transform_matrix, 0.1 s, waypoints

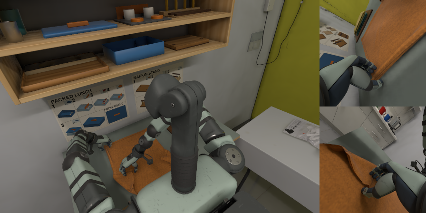R 418 56 21, 1 5 -100, 24 97 5, 39, tips 12 13 105, 18 65 105, 4 65 105, -11 65 102. L 672 108 15, 18 -1 -98, -10 99 -3, 31, tips 12 -17 104, 18 -61 106, 4 -60 105, -10 -61 102. Base. Camera -167 189 800, 72 -42 -55, -53 -84 -6
right matrix: -0.971 0.240 0.005 0.418 0.240 0.969 0.055 0.056 0.008 0.055 -0.998 0.021; gripper: 0.039; thumb: 0.012 0.013 0.105; index: 0.018 0.065 0.105; middle: 0.004 0.065 0.105; ring: -0.011 0.065 0.102
left matrix: -0.978 -0.101 0.181 0.672 -0.105 0.994 -0.011 0.108 -0.179 -0.030 -0.983 0.015; gripper: 0.031; thumb: 0.012 -0.017 0.104; index: 0.018 -0.061 0.106; middle: 0.004 -0.060 0.105; ring: -0.010 -0.061 0.102
base: 0.000 0.000 0.000

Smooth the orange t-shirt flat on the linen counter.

right matrix: -0.968 0.251 0.008 0.418 0.251 0.966 0.056 0.057 0.007 0.056 -0.998 0.019; thumb: 0.012 0.014 0.105; index: 0.019 0.066 0.105; ring: -0.010 0.065 0.102
left matrix: -0.978 -0.101 0.181 0.672 -0.104 0.994 -0.011 0.107 -0.179 -0.030 -0.983 0.014; middle: 0.004 -0.061 0.105; ring: -0.010 -0.062 0.102
